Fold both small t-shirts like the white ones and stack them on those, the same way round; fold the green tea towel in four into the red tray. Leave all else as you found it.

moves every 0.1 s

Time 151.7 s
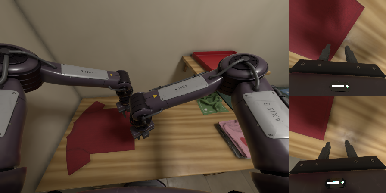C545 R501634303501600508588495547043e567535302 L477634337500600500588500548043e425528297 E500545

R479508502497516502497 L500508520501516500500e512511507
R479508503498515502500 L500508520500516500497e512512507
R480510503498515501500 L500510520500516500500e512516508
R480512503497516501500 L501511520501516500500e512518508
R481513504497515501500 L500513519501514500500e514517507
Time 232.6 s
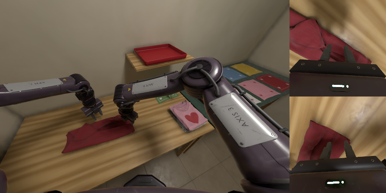C545 R479642329498600509585506448037e543536301 L425642339500600499564500576037e393539280 E500545

R504499493504484500500 L524499507501512500500
R503499494504484501500 L525499507500511500500
R502500494504483500500e500492498 L525499507500511500500
R502500495504483499500 L525500506500510500500
R501501495504484498503 L525501506500510500503
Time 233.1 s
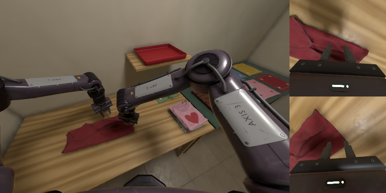C545 R480642326495599515597509478037e544532300 L438642343500600500579500561037e401539288 E500545

R500502495504484498500 L526502506500511500500
R500503495504484498504 L527503506500511500500
R500505495504484499500e499504501 L527504506501510500500
R499505496504483499500e502508503 L526505505501510500500
R499506496504483498500e501510503 L526506505500510500500
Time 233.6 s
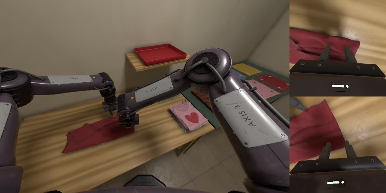C545 R479645324492598520599506510041e544532300 L453644347500600500590500544040e412540295 E500545

R499508497504484498500e502514504 L526508506500509500500
R499511497503487498500e502516504 L523512506500505500500
R500513498502489498500e502518504 L519515505
R500513498502492499500e500516503 L515514504
R500510498502495499500e500512502 L510511502
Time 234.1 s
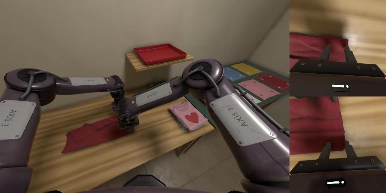C545 R479650323491597523595501533041e544539301 L463650350500600499593500536040e423544300 E500545

R500505498501497500500e502509502 L505506500
hold
R501499499500500500500 L501499499
hold
hold
